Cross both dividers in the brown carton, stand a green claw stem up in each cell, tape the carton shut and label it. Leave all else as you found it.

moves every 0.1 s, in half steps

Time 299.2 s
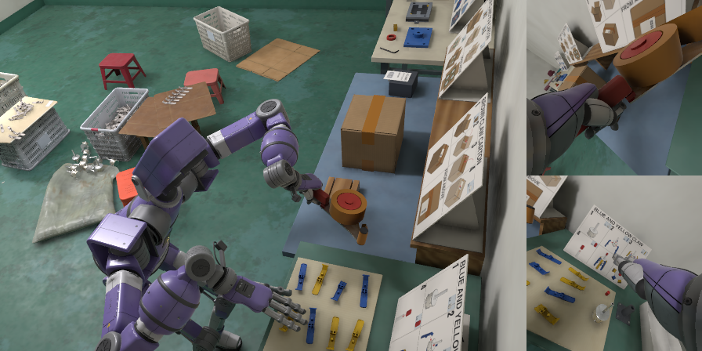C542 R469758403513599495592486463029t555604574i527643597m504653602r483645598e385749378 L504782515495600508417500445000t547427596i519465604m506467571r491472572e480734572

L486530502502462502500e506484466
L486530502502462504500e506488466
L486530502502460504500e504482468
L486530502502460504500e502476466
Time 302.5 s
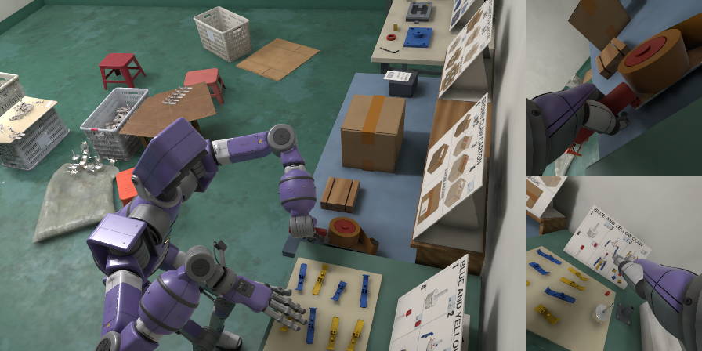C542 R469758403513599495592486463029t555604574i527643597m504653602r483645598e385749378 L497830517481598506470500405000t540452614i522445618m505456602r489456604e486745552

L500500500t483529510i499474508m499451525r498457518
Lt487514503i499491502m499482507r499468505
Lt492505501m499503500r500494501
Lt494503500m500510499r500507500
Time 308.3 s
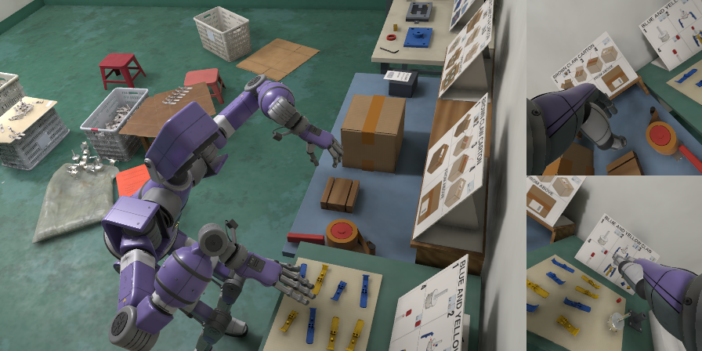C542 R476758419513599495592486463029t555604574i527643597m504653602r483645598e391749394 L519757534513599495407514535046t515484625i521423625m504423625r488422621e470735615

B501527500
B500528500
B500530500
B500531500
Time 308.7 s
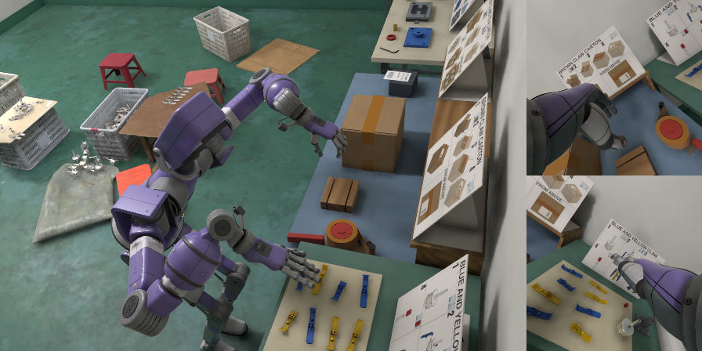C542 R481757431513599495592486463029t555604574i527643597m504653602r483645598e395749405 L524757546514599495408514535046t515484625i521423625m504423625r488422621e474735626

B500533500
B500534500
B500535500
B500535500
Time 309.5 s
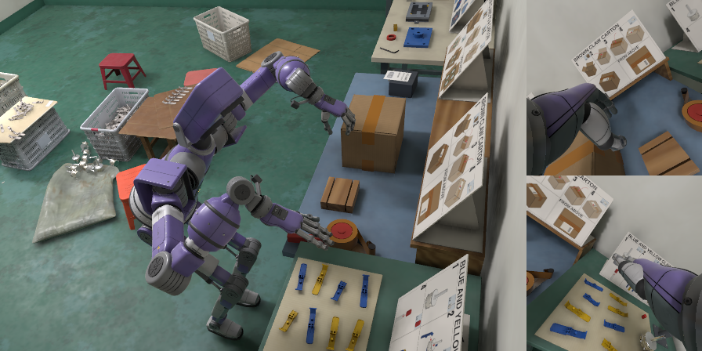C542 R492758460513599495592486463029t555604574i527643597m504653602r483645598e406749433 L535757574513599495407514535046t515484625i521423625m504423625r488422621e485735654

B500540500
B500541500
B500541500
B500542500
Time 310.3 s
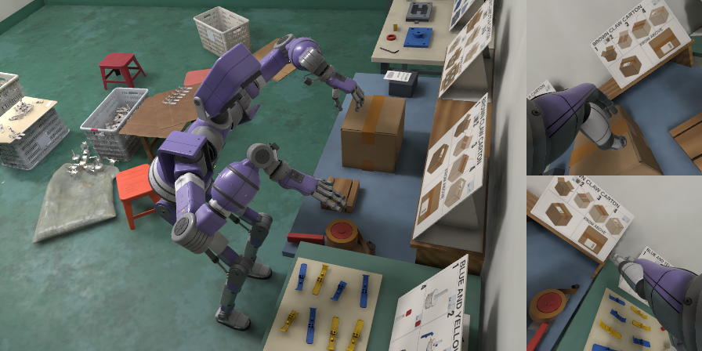C542 R505758492513599495592486463029t555604574i527643597m504653602r483645598e419749465 L548757607513599495407514535046t515484625i521423625m504423625r488422621e498735686

B500543500
B500542500
B500542500
B501541499
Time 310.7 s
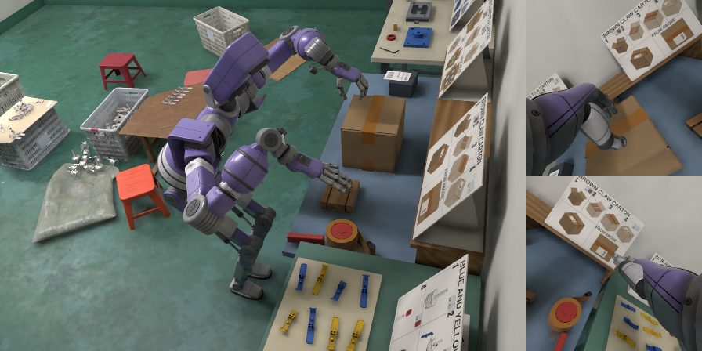C542 R510758507513599495592486463029t555604574i527643597m504653602r483645598e425749482 L554757622513599495407514535046t515484625i521423625m504423625r488422621e504735703

B501540499
B500540500
B500540501
B500540500
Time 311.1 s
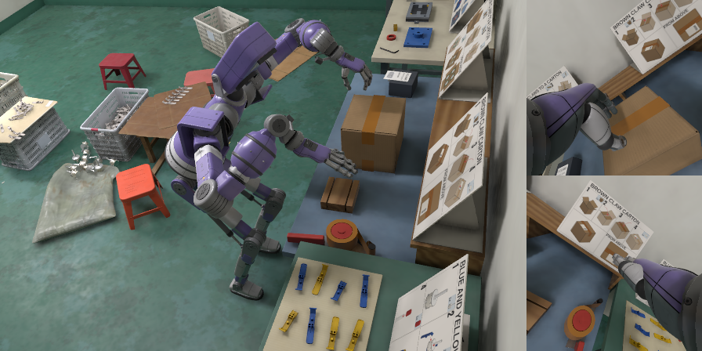C542 R517757525513599495592486463029t555604574i527643597m504653602r483645598e432749498 L560757639513599495408514535046t515484625i521423625m504423625r488422621e511735718

B500539500
B500537500
B501537500
B501535500
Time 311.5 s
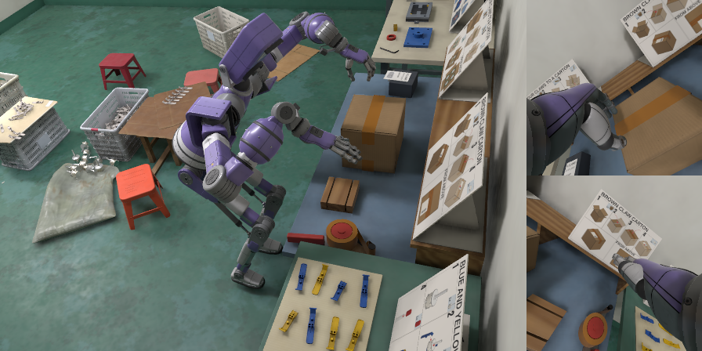C542 R523757539513599495592486463029t555604574i527643597m504653602r483645598e437749512 L566757654513599495408514535046t515484625i521423625m504423625r488422621e516735733

B500535500
B500533500
B500533500
B500530500
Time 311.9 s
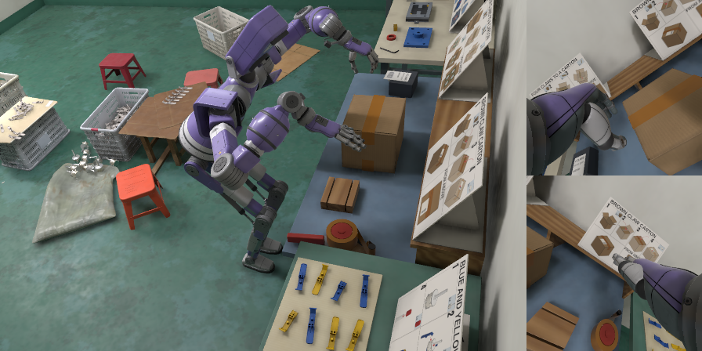C542 R528757552513599495592486463029t555604574i527643597m504653602r483645598e443749526 L571757667513599495408514535046t515484625i521423625m504423625r488422621e522735747

B500529500
B500527500
B500526500
B500524500
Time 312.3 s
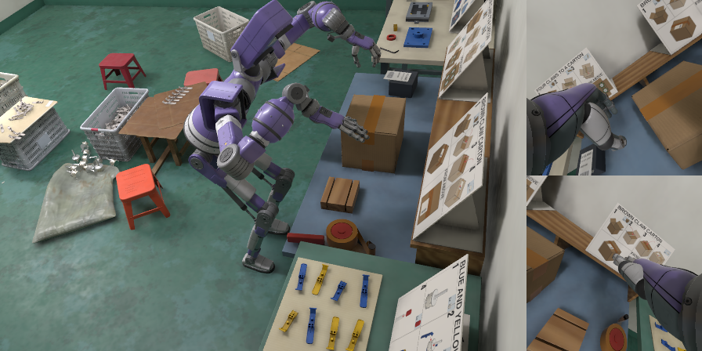C542 R532757562513599495592486463029t555604574i527643597m504653602r483645598e447749537 L575757676513599495408514535046t515484625i521423625m504423625r488422621e526735757

B500523500
B500521500
B501519500
B501517500
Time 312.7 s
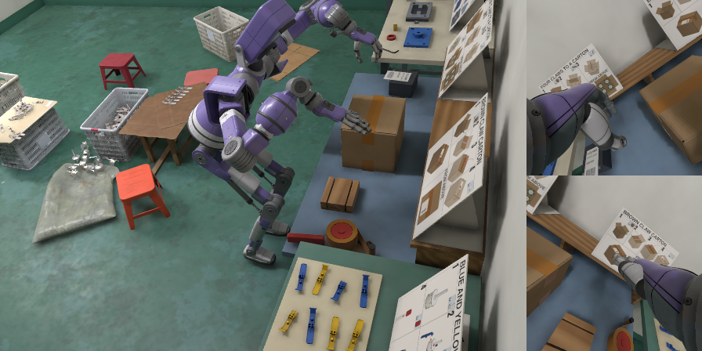C542 R535757571513599495592486463029t555604574i527643597m504653602r483645598e450749545 L579757686513599495408514535046t515484625i521423625m504423625r488422621e529735766

B500516500
B500514500
B500512500
B500510500
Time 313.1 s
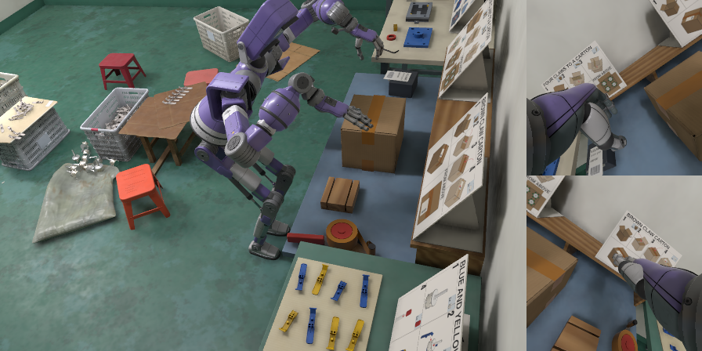C542 R537757576513599495592486463029t555604574i527643597m504653602r483645598e452749551 L581757691513599495408514535046t515484625i521423625m504423625r488422621e532735771

B500508500
B500505500
B500503500
hold
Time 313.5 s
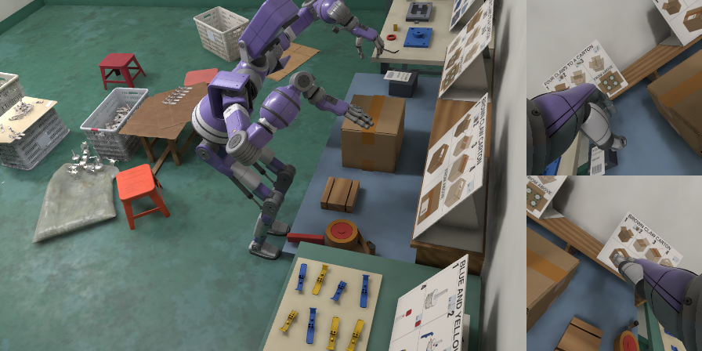C542 R538757578513599495592486463029t555604574i527643597m504653602r483645598e453749553 L582757693513599495408514535046t515484625i521423625m504423625r488422621e532735774

hold
hold
Le504508498
Le510520494
Le516532490
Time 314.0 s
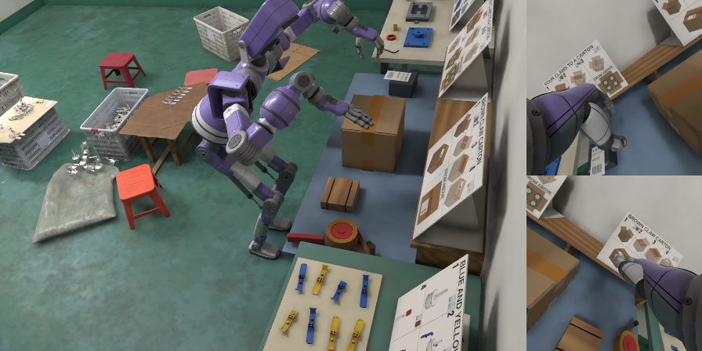C542 R538758578513599495592486463029t555604574i527643597m504653602r483645598e453749553 L581757693514599495408514535046t515484625i521423625m504423625r488422621e533737773

Le516534490
Le516536490
Le518538488
Re504504502 Le518540484
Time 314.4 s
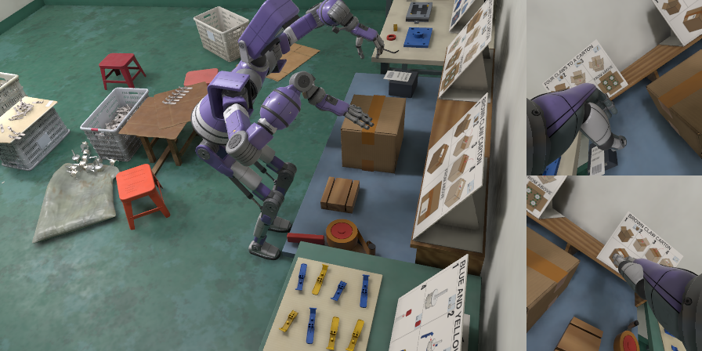C542 R538758578513599495592486463029t555604574i527643597m504653602r483645598e453749553 L581757693513599495408514535046t515484625i521423625m504423625r488422621e537744771

Le518540480
Re496494500 Le516540482
Le518546476
Le520548468
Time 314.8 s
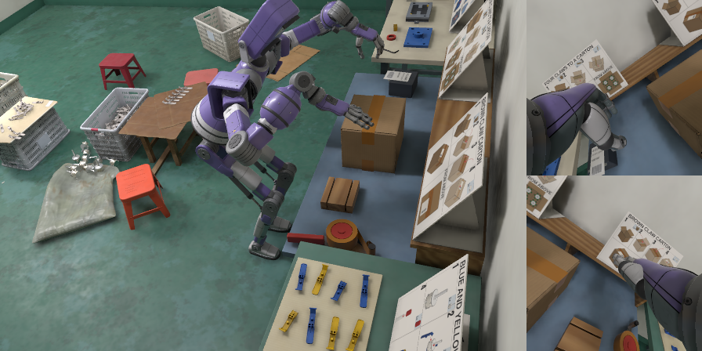C542 R538757578513599495592486463029t555604574i527643597m504653602r483645598e453749553 L581757693513599495408514535046t515484625i521423625m504423625r488422621e540753767

Le520550464
Le520552458
Le518550456
R498502498500494498500 L504508508500500498500t500497499i500501500r500501500e504540480
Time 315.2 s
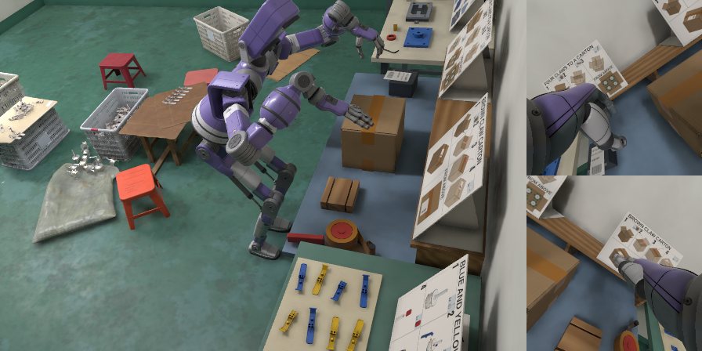C542 R538757578513599495592486463029t555604574i527643597m504653602r483645598e453749553 L582757693513599495407514535046t515484625i521423625m504423625r488422621e544763759

R496508496500480498500 L508524524498500492500t500493499i500503500m500502500e476530530
R496512494502470496500 L514540544494502486500t500498500i500501500m500501500
R496512496502466494500 L519552560492502482500t499502500
R496512496502468494500 L521558564492502482500
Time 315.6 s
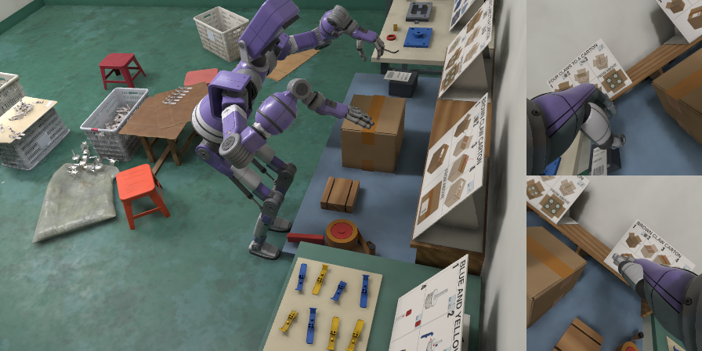C542 R538760577516599498597484480029t555604574i527643597m504653602r483645598e446750552 L585765700522597491409523535042t515481624i521424625m504424625r488423622e534769771

R496510494502474496500 L517550554494502484500t500502500
R496510494502478498500 L514542542494502486500e421484567
R498508494502482498500 L512536536494502488500e436496545
R498508496502480498500 L512540536494502488500e440520531
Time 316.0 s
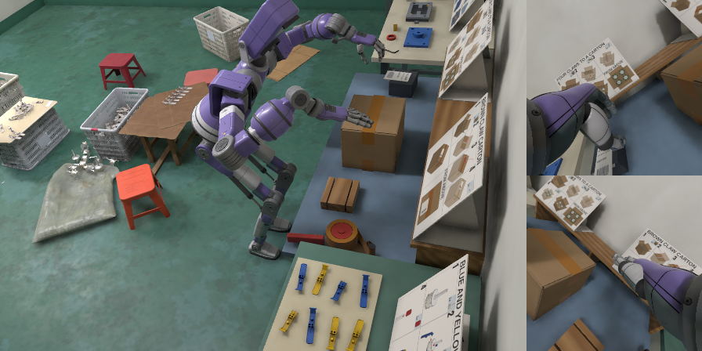C542 R537761576518598502598482495029t555604574i527643597m504653602r483645598e441751552 L588773709531594487413533536044t515483624i521424625m504424625r488423622e518768785

R496510496502476496500 L516548546494502486500e438568511
R496512496502474496500 L519554556492502484500e432600495
R496514494502470496500 L523564568492502482500
R496514492502466496500 L523570574492502480500
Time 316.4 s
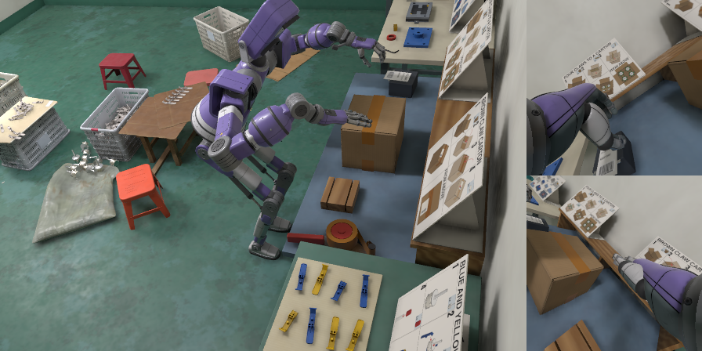C542 R536764576520598507597479513029t555604574i527643597m504653602r483645598e437752552 L592782719541589481418545535044t515483624i521424625m504424625r488423622e503785786

R496514492502462494500 L525576578490502478500
R496516492502460494500 L527578582490502476500
R496516492502462494500 L525574576490502476500e440528493
R496514492502466496500 L523566568492502478500e460506502
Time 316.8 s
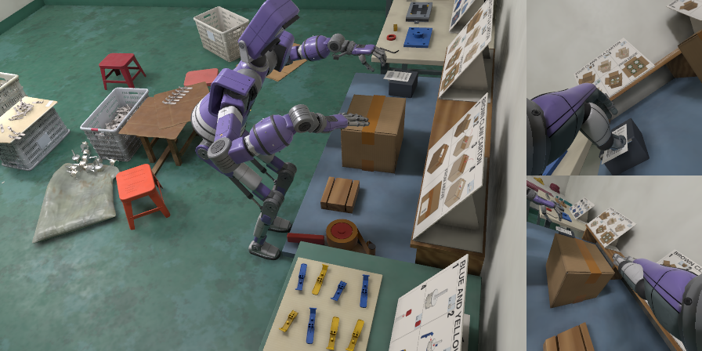C542 R535766574521597514589475538029t555604574i527643597m504653602r483645598e437754552 L598798735554580474427560533044t515483624i521424625m504424625r488423622e488796784

R496514494502468496500 L521558562492502480500e478504500
R496516494502466496500 L519548554494500484500e490526482
R496516492502464496500 L516538540496500488500
R496516492502462494500 L508518520498500492500
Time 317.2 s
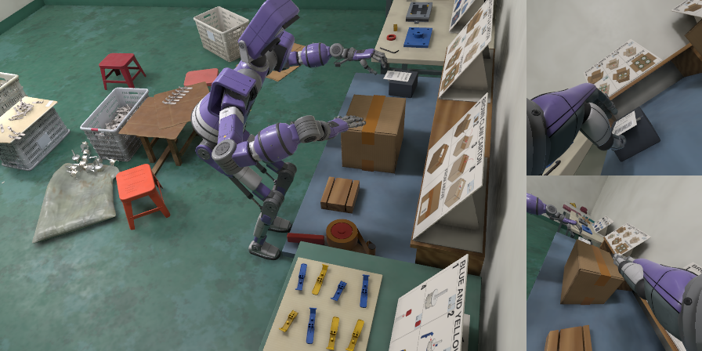C542 R534770573520596522574471561029t555604574i527643597m504653602r483645598e441756552 L603809748564570469436571530044t515483624i521424625m504424625r488423622e485801780

R496518492500460494500 L502506506
R496516492500460494500
R498514492502462496500
R498514494502466496500
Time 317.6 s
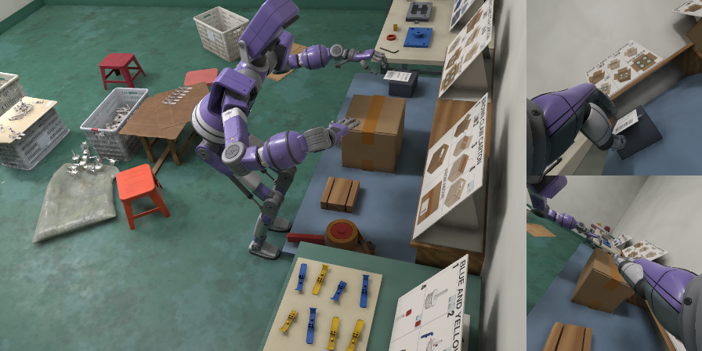C542 R534773571517594528553467578029t555604574i527643597m504653602r483645598e449760553 L603810749565569469437572530044t515483624i521424625m504424625r488423622e484802779

R498512494502470496500
R498508496500482498500
hold
hold
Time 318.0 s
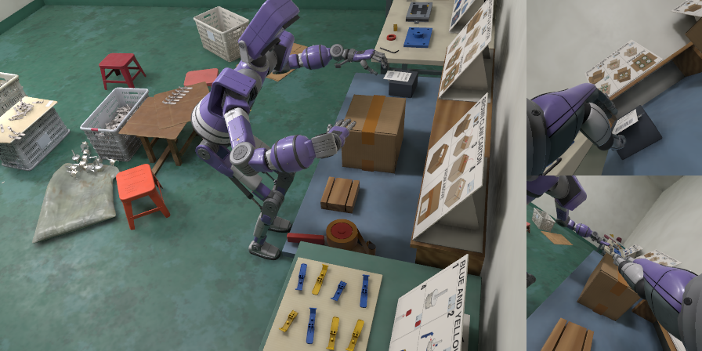C542 R533775571515594531540465585029t555604574i527643597m504653602r483645598e454762554 L603810749565569469437572530044t515483624i521424625m504424625r488423622e484802779

hold
hold
L516508494500502500500
L530514490
L538514486500502500500
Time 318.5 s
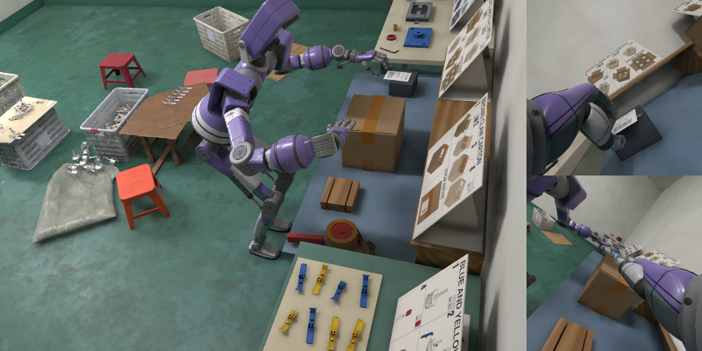C542 R533775571515594531541466585029t555604574i527643597m504653602r483645598e454761554 L606812748565569469438572530044t515483624i521424625m504424625r488423622e488803778

L536512484500502500500
L534506484
L528502486
L518500492
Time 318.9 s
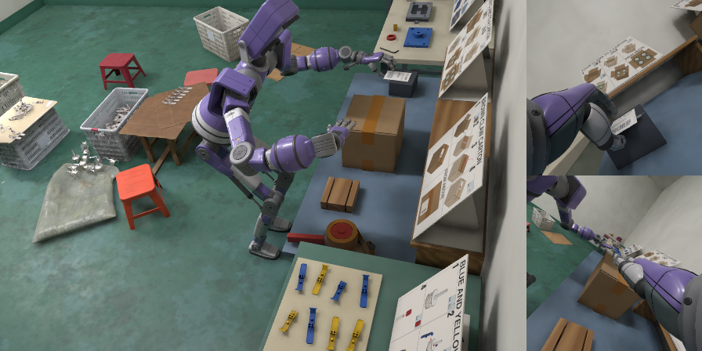C542 R533775571515594531541466585029t555604574i527643597m504653602r483645598e454761554 L613813745564569468438572531044t515483624i521424625m504424625r488423622e495804775

L506500498
hold
hold
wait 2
Lt500495500i500505500m500504500r500505500
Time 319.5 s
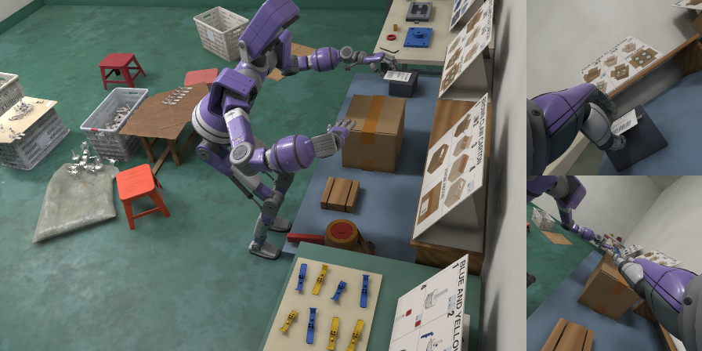C542 R533775571515594531541466585029t555604574i527643597m504653602r483645598e454761554 L614813744565569468438572531044t515483624i521424625m504424625r488423622e496804775

hold
Lm500504500r500505500
Lt500496500i500504500m500504500r500505500
Li500504500m500504500r500505500
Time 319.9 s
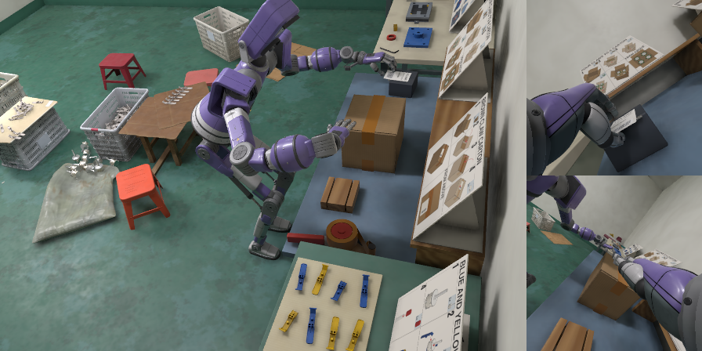C542 R533775571515594531541466585029t555604574i527643597m504653602r483645598e454761554 L614813744565569468438572531033t515477624i521430625m504430625r488430622e496804775

Lt500497500i500504500m500504500r500505500
Lt500496500i500504500m500504500r500505500
Li500504500m500504500r500505500
Lt500496500i500504500m500504500r500505500
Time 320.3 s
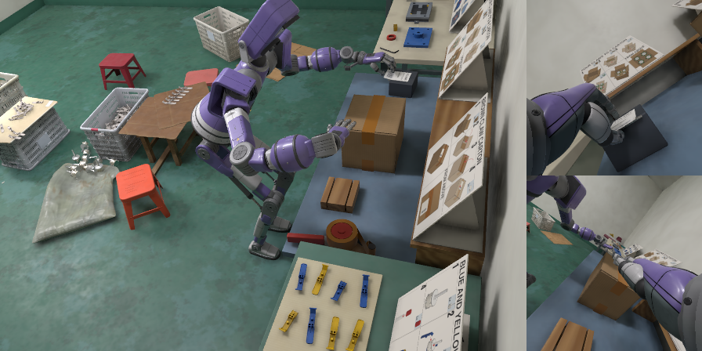C542 R533775571515594531541466585029t555604574i527643597m504653602r483645598e454761554 L614813744565569468438572531024t515473624i521435625m504435625r488436622e496804775

Lt500496500i500504500m500504500r500505500
Lt500496500i500504500m500504500r500505500
Lt499496500i500505500m500504500r500505500
Lt499496500i500505500m500505500r500505500
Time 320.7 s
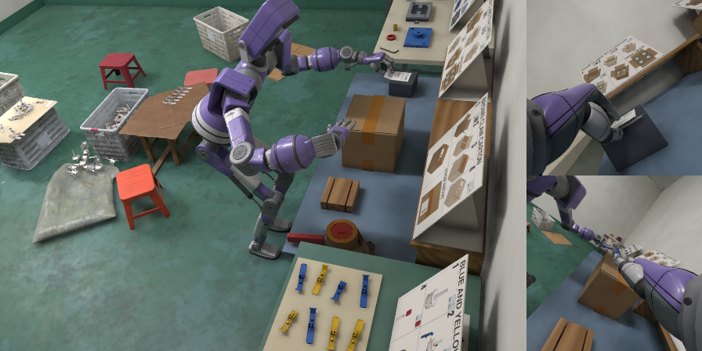C542 R533775571515594531541466585029t555604574i527643597m504653602r483645598e454761554 L614813744565569468438572531014t515469624i521440625m504439625r488442622e496804775

Lt500496500i500505500m500505500r500505500
Lt500496500i500505500m500505500r500505500
Lt500496500i500505500m500505500r500504500
Lt500496500i500505500m500505500r500503500
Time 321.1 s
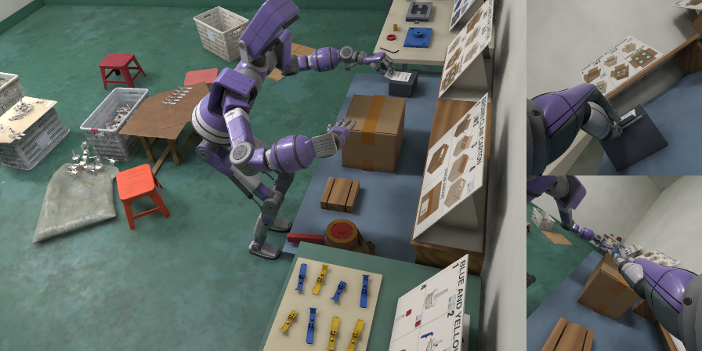C542 R533775571515594531541466585029t555604574i527643597m504653602r483645598e454761554 L614813744565569468438572531003t515464624i521446626m504446625r488448622e496804775

Lt500495500i500504500m500505500
Lt500495500i500503500
Lt500499500m500501500r500501500
Lt501494498i500504498m500501499r500504500
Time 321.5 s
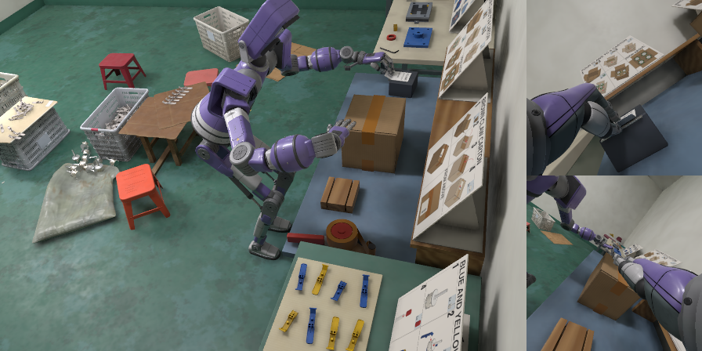C542 R533775571515594531541466585029t555604574i527643597m504653602r483645598e454761554 L614813744565569468438572531000t515462625i521448626m504448626r487449622e496804775

Lt501489496i500507497m500503498
Lt501485494i499508496m500504497r500503499
Li499507497r501504498
Lt501485494i499508497m500504498
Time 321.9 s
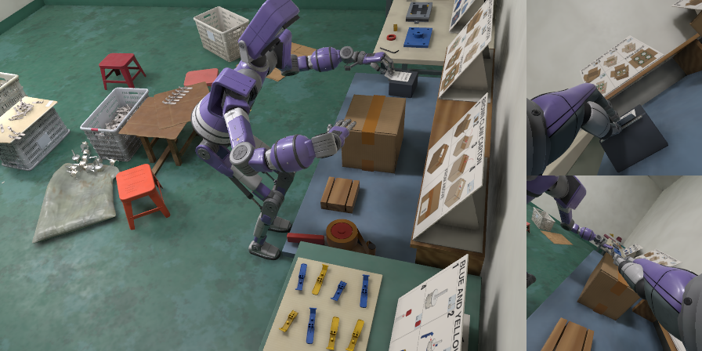C542 R533775571515594531541466585029t555604574i527643597m504653602r483645598e454761554 L614813744565569468438572531000t515461624i521449625m504449625r487451622e496804775

hold
hold
R506512518e498496498 L494486502t501486495r501503498
R514524536 L490472504
R519538556 L486462506
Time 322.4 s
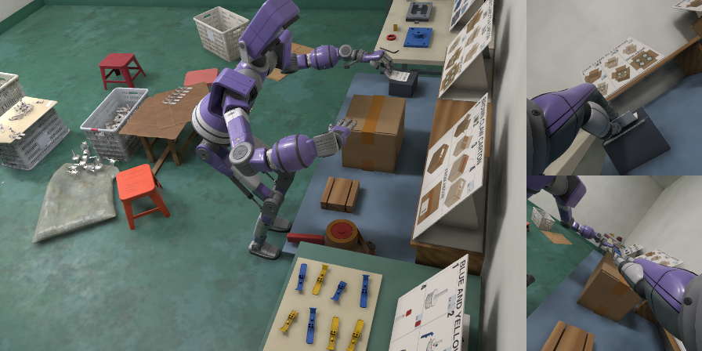C542 R535778575515594531541466585029t555604574i527643597m504653602r483645598e453761554 L612810745565569468438572531000t515460624i521449625m503449625r488453620e495802777

R525546568 L488454506e492466530
R523544562 L488438508r500499500e494454538
R518530544 L486420506e496446540
R508516524 L482410496500504500500e498448536
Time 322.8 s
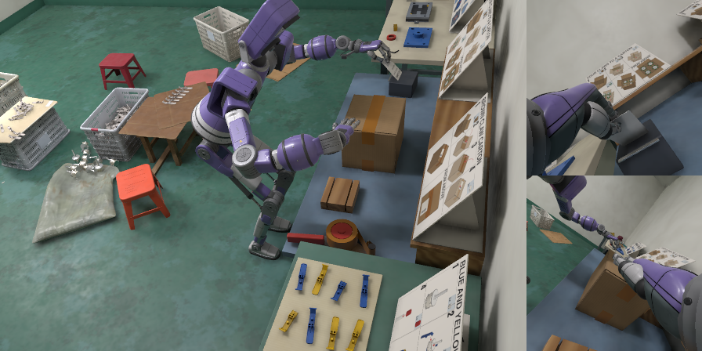C542 R539786587515594531541466585029t555604574i527643597m504653602r483645598e455765555 L610795746565569468438572531000t515460624i521449625m503449625r488453620e493793784

L480408484502508500500
L476416462504516500500
L475424438504524500500
L473434424504528500500
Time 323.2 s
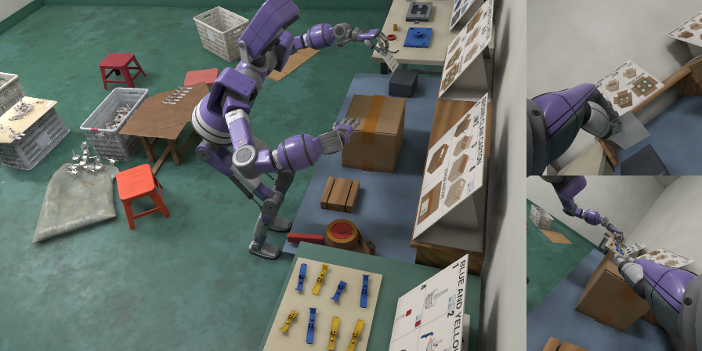C542 R539786587515594531541466585029t555604574i527643597m504653602r483645598e455766555 L604778736560570462443571541000t515460624i521449625m503449625r488452620e495785789

L471436418504530500500
L471442416504532500500
L469442414504534498500
L465448412502534500500e540450502
